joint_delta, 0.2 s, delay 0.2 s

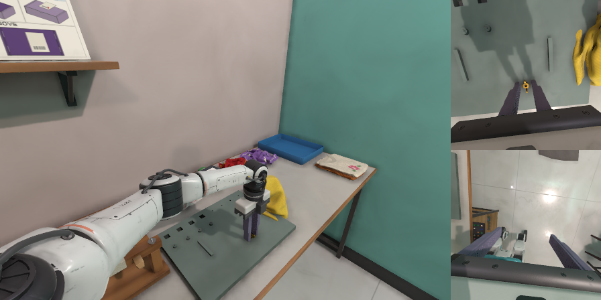R joints 135 32 -106 93 -52 98 -122, 416 -145 416, 0 0 -100, 0 -100 0, 128. L joints 65 42 -68 50 -107 82 97, 569 429 33, 0 0 -100, 100 4 0, 30. Torso joints 389. Base. Head 49 24. Camera 131 69 613, 60 69 -41, 75 -66 0

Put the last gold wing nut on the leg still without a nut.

L499503500505498498503475 B500500500
